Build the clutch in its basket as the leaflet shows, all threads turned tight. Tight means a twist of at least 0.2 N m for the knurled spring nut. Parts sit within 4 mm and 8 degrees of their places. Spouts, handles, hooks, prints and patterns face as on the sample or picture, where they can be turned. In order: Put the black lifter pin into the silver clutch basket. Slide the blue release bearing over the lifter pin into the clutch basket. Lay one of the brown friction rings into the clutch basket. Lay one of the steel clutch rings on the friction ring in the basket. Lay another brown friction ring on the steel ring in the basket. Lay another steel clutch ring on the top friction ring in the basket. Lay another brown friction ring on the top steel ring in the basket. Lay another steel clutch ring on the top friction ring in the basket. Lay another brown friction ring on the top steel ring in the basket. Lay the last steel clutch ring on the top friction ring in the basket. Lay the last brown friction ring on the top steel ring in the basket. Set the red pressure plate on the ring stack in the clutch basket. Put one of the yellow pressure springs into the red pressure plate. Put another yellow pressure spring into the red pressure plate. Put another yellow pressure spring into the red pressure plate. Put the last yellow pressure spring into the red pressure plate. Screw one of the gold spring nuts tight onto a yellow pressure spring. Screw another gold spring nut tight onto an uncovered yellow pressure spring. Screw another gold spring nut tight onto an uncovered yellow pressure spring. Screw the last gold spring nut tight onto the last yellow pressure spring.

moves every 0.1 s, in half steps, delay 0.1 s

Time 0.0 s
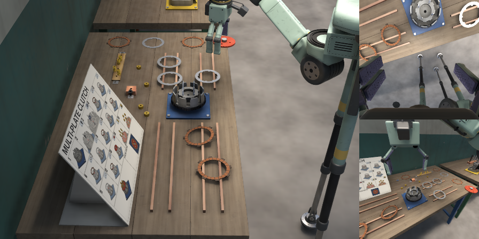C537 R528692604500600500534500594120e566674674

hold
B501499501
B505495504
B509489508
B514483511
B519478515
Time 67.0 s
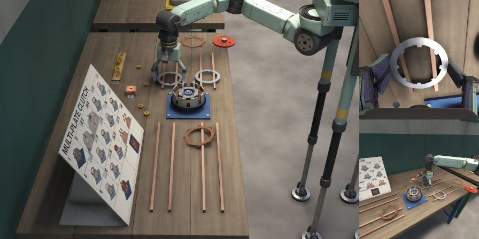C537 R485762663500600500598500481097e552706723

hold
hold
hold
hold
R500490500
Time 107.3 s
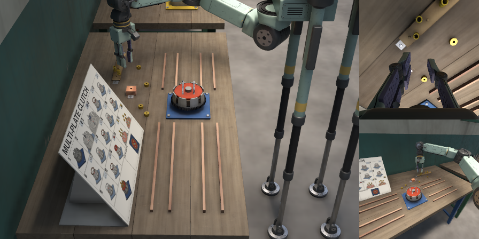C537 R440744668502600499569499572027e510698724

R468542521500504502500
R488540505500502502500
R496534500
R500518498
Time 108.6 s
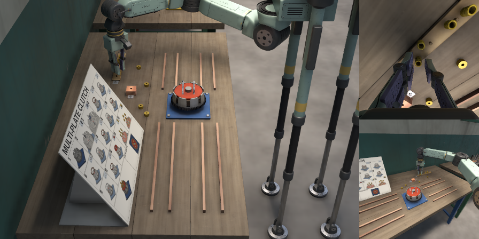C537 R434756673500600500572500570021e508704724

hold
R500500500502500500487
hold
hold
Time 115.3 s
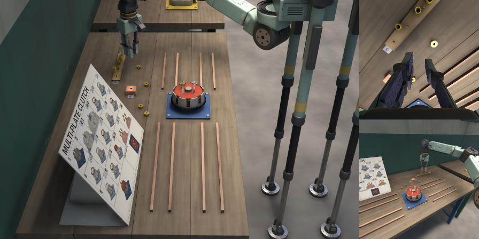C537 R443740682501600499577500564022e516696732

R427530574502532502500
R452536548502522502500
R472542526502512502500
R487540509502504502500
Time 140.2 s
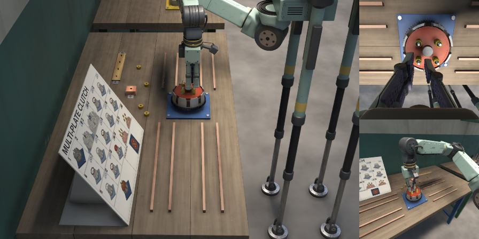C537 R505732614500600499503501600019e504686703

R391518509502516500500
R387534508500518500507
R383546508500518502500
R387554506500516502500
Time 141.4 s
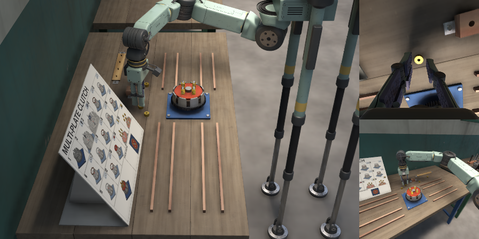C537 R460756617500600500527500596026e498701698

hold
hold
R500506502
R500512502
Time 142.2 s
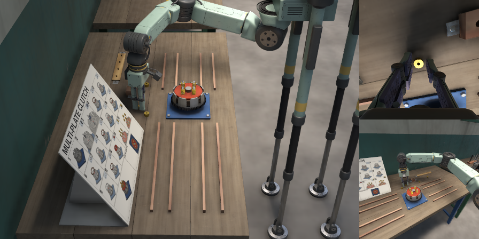C537 R460760617500600500527500596026e498703699

hold
R500500500500500500483
hold
hold
hold
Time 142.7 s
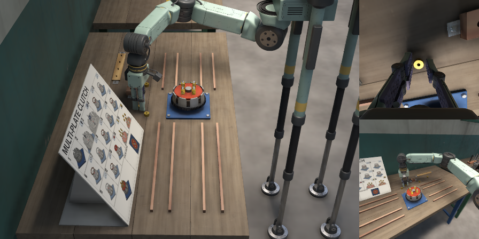C537 R460760617500600500527500596023e498703699

hold
hold
hold
hold
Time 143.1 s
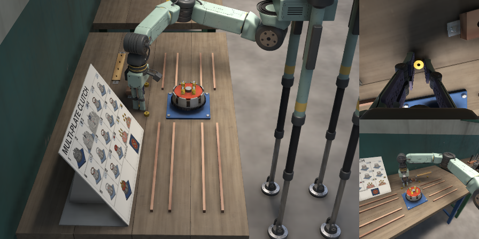C537 R460760617500600500527500596017e498703699

hold
hold
R502488500
R504472498500498500500
R512446495500488500500
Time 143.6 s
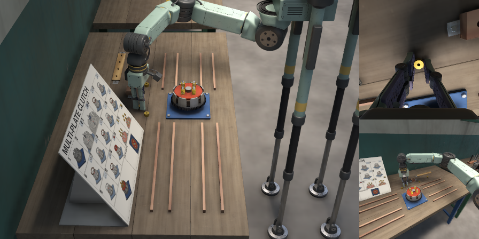C537 R460759617500600500527500596017e498703699

R525426492500474500500
R553416486500448500500
R578420485500424500500
R589434488500410500500
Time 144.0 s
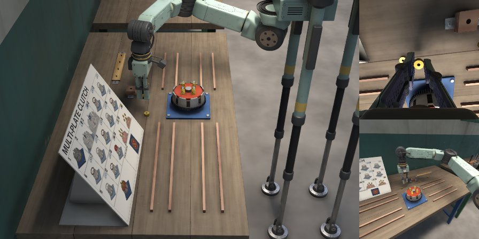C537 R466746616500600500508500600017e499697699

R589448495502408498500
R590460504502406498500
R589468512500406498500
R588478522500406498500
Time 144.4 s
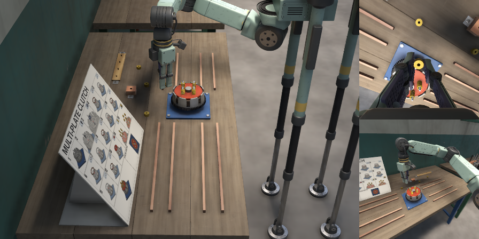C537 R484734614499600500445499583017e501693701

R584484529502410498500e515486531
R578492531502418498500e517484534
R566498532502430498500e510504529
R544508524500452496500e500522520
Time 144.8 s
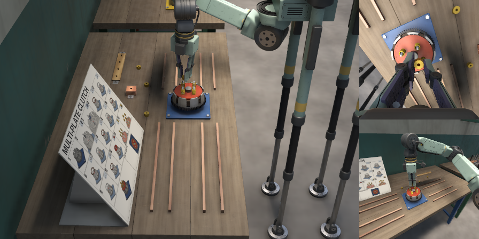C537 R502730620499600500406499533017e503692707

R527514516500468498500
hold
hold
R500500502500500498500
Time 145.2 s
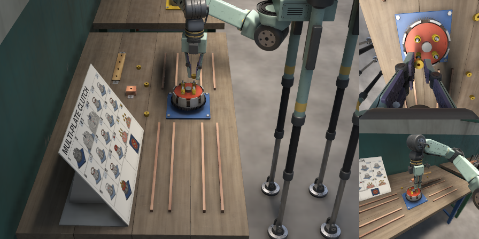C537 R508731624499600500400499508017e503696710

hold
R500500500
hold
R500502500500498500500
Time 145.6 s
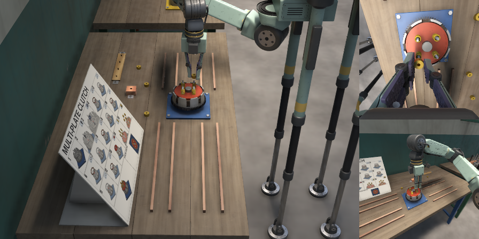C537 R508731624500600500400500508017e503696710

R500504500500494500500
R500504500500492500500
R500506500500492502500
R500510500
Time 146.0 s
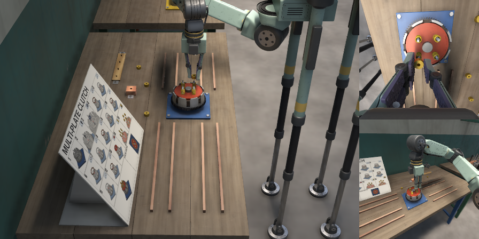C537 R508732624500600500400500504017e503697710

R500514500
R500516500
R500516500
R500510500
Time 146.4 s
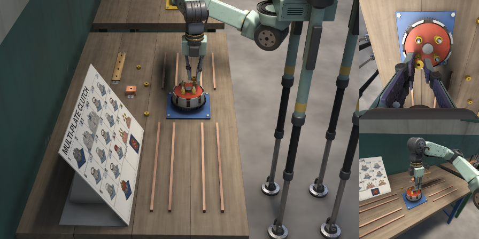C537 R508735624499600500400499503017e502698710

R500504500
hold
hold
R500500500500546500500
R500500500500594500500
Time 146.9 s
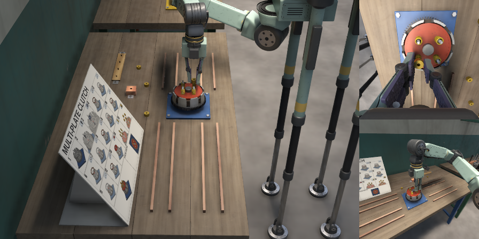C537 R508736624500600500400500503017e502699711

R500500500500616500500
R500500500500616500500e525444512
R500500500500616500500
R502500500500616500500e514474505
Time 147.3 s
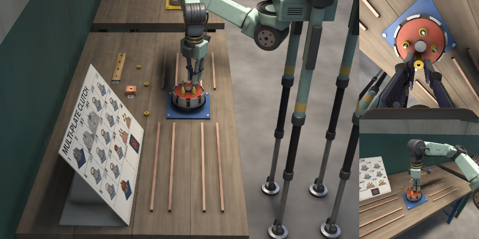C537 R508736624500600500428500570017e506689713

R502500500498618500500e504496502
R502500500498616500500e502498502
R502500500500618500500e500502502
R502500500500618500500e504496502
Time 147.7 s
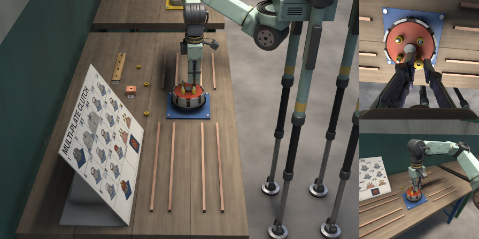C537 R508736624500600500504500600017e508685714

R502500498500616500500e500500500
R502500498500616502500e496506502
R502500498500616502500e498502500
R500500498498618500500e498504500
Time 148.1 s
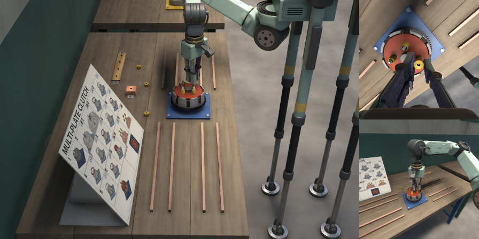C537 R509736624500600500577500564017e508686713

R500500498498616500500e502498502
R500500498500616502500e500500500
R500500498500618502500e496508500
R500500498500616502500e500498500
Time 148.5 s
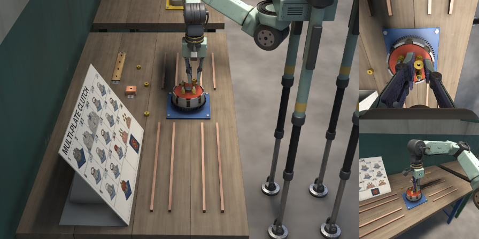C537 R509736624500600500599500485017e508685713

R500500498500618502500e500500500
R500500498500614502500e502496500
R500500498500618502500e502496502
R500500498500616502500e496504500
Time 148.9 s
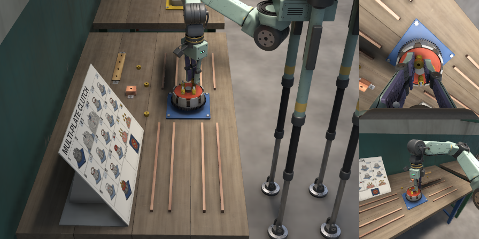C537 R509736624500600500546500411016e508685713

R500500500500616502500e500500500
R498500500500616500500e500500500
R500498500500616500500e502498500
R500498500500618500500e502496500
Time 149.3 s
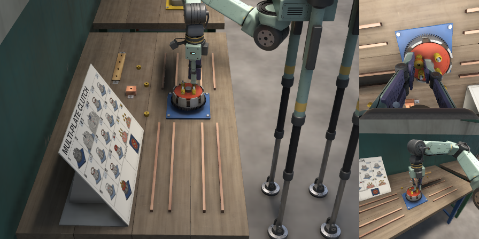C537 R509736624500600500475500403016e508686713

R500498500500616500500
R500498500500608500510e516470503
R500498500500570500506
R500500500500522500500e498502500
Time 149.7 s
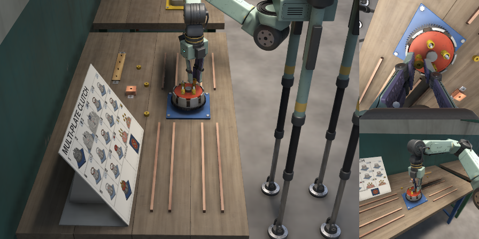C537 R509736624500600500411500454018e510682714

R500500500500462500500
R500500500500412500500
R500502500500386500500e471558491
R500502500500384500500
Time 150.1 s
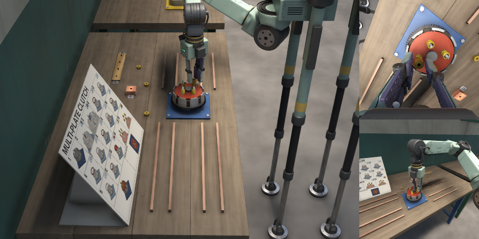C537 R509736624500600500421500438023e508685713

R500500500500384500500e483538491
R500500500500384500500e492518495
R502500500500384500500e502496500
R502500500500384500500e498502498
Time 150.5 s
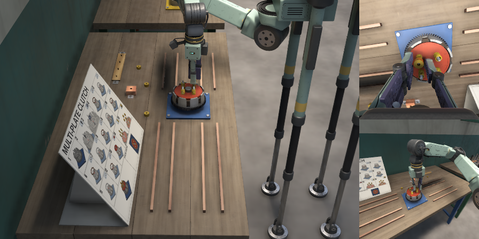C537 R509736624500600500494500400023e504694712

R500500500500384500500e500498500
R500500500500382500500e500500500
R500500502500384500500e502498500
R500500500500382500500e502496502
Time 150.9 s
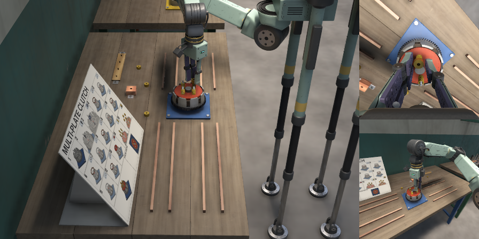C537 R509736624500600500570500429023e504694712

R500500500500386500500e500500500
R500500500500382500500e498504498
R500500500500384500500e496510500
R498500500500382500500e502496502
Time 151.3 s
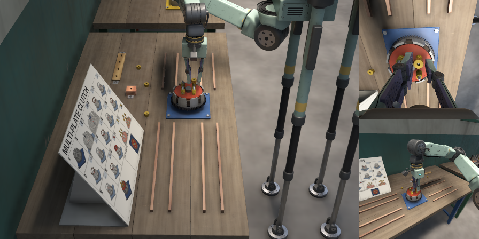C537 R509736624500600500600500505023e504694712

R500500502500384500500e500502500
R500500502500384500500e502498502
R500500500500382500500e502496500
R498500500500382500500e500500500
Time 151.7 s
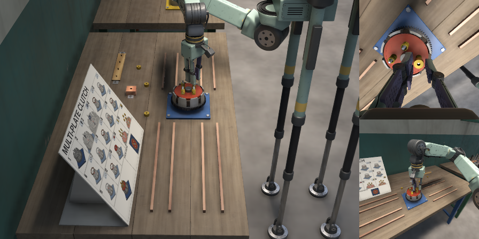C537 R509736624500600500563500578023e504694712

R498500500500382500500e502496500
R498500500500386500500e498504498
R500500500500386500500e502496500
R500500500500384500500e500500500
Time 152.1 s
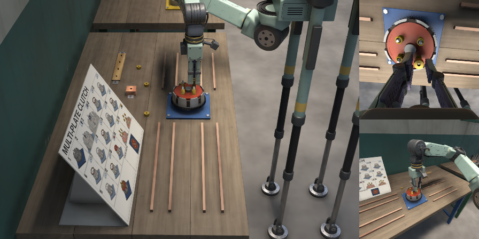C537 R508736624500600500483500598023e504694712

R500500500500384500500e500500500
R500500500500382500500
R500500500500384500500e485536489
R500500498500390500485
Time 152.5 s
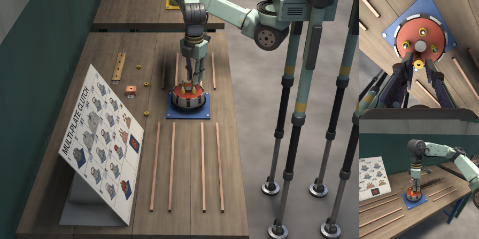C537 R508736624500600500416500553023e504695712

R500500498502428500500
R500500500502468502500
hold
R500500500500498500500
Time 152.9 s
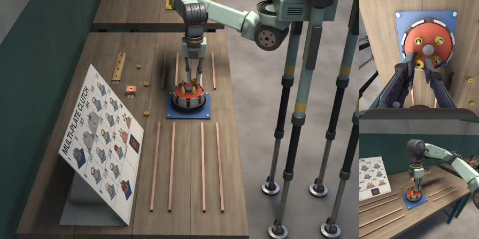C537 R508736624500600500400500502017e501701710

hold
hold
R500500502500548500500
R500500502500594500500
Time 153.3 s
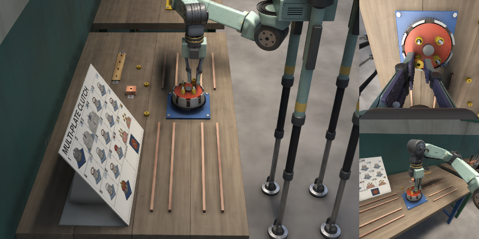C537 R508736624500600500400500501017e501702709

R500500502500614500500
R500500502500618500500e525444516
R500500502498618500500
R502500502498618500500
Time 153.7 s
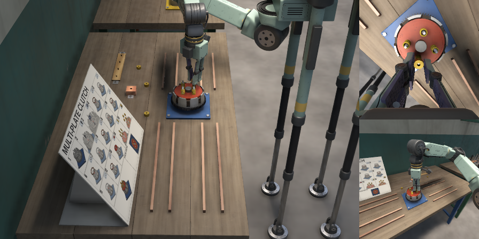C537 R508736624500600500427500568016e505693712

R502500500500616500500e514474505
R502500500500618500500e506488501
R502500500500618500500e502498502
R502500500500616500500e496506500
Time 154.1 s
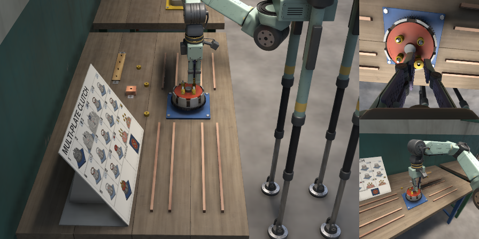C537 R508736624500600500503500600016e508686714

R502500500500616500500e500500500
R502500500500618500500e500500500
R502500498500616500500e500500500
R502500498500614500500e500498500
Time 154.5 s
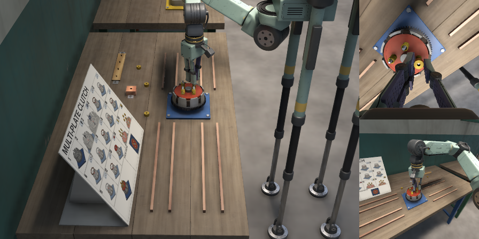C537 R509736624500600500577500564016e508686714

R502500498500616502500e496506500
R500500498500618502500e498502500
R500500498500616500500e500500500
R500500498500618502500e500500500
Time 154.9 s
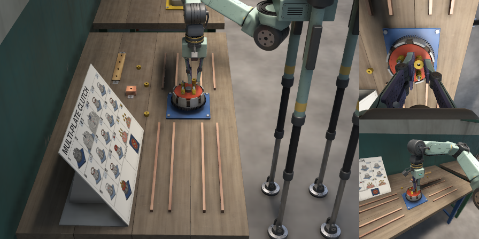C537 R509736624500600500599500487016e508686713

R500500498500616502500e504492500
R500500498500618502500e500498500
R498500498500616502500e498504500
R498500498500618502500e498502500
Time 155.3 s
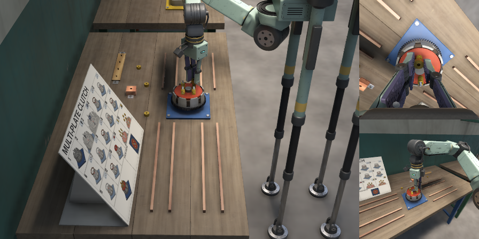C537 R509736624500600500556500417016e508685713

R498500498500618502500e498502500
R498500500500616502500e504492500
R498500500500616500500e502498500
R498502500500618500500e506488501
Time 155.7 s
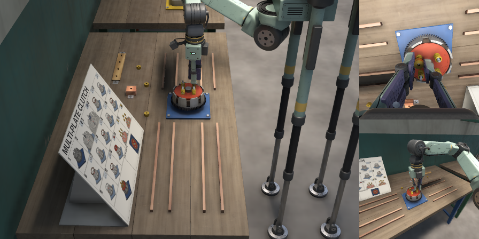C537 R509736624500600500476500403016e508686713

R498502500500616500500e502494500
R498502500500610500510e508486501
R498502500500570500506
R500500500500524500500
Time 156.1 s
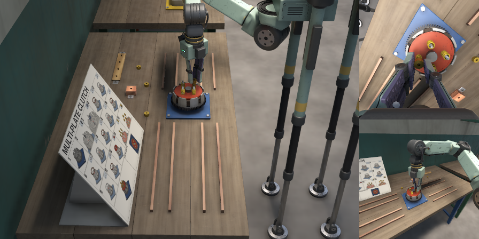C537 R508736624500600500412500452018e509684714

R502498500500460500500
R502500500500412500500e476544494
R500502500500388500500
R500502500500382500500
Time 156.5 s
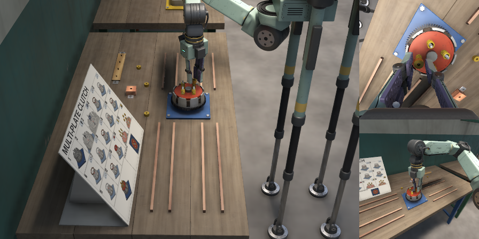C537 R509736624500600500422500438023e508686713

R502500500500382500500e485532493
R502500498500382500500e491518493
R500500500500382500500e500498498
R500500500500382500500
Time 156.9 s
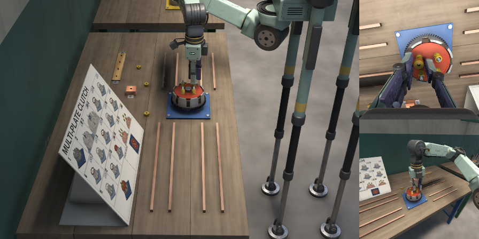C537 R509736624500600500495500400023e504694712

R500500500500384502500e500500500
R500500500500384500500e502496500
R500498502502384500500e502494502
R500500500500386500500e502496502
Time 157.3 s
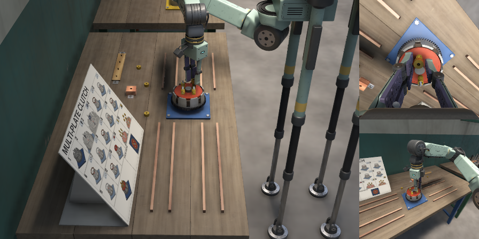C537 R509736624500600500579500438023e504694712

R500500500500384500500e500502502
R500500502500382500500e504494502
R500500500500384500500e500500500
R500500500500384500500e502496502
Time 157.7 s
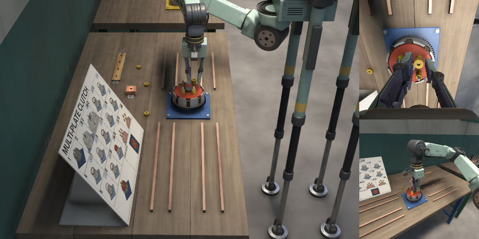C537 R509736624500600500600500507023e504694712

R500500500500382500500e500500500
R500500502500382500500e500502500
R500500502500384500500e498506500
R498500500500382500500e498506498
